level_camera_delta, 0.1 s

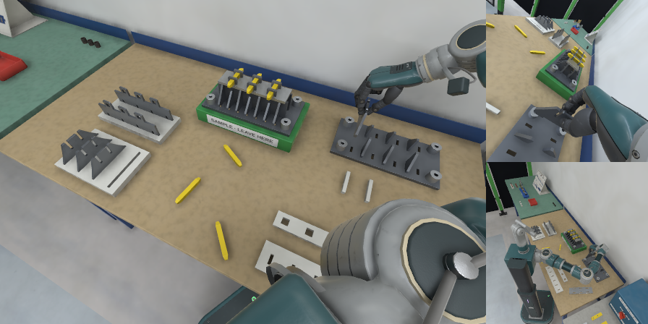R 323 418 447, -7 100 3, -91 -7 41, 1, tips 15 38 124, 24 54 125, 7 54 126, -10 43 56, -22 42 51. Base. Head -35 56. Camera 543, 0 83 56, 100 0 0

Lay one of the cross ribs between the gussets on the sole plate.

R514526505500500499499t502518493i498493497m499491495r500500500l500500500 B500500500
